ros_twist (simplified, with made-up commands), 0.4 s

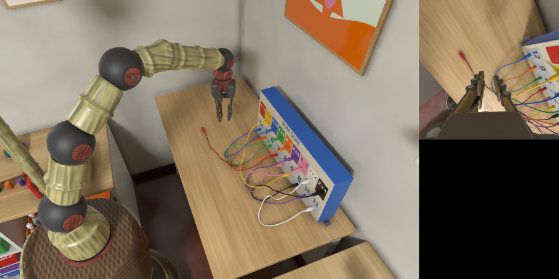R 701 216 166, 2 2 -100, 77 -63 1, 24. Camera 242 -584 989, 29 62 -72, 88 -48 -6

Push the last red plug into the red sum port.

twist: {linear: {x: -0.075, y: 0.174, z: -0.114}, angular: {x: -0.01, y: -0.01, z: 1.03}}
gripper: {position: 0.024}
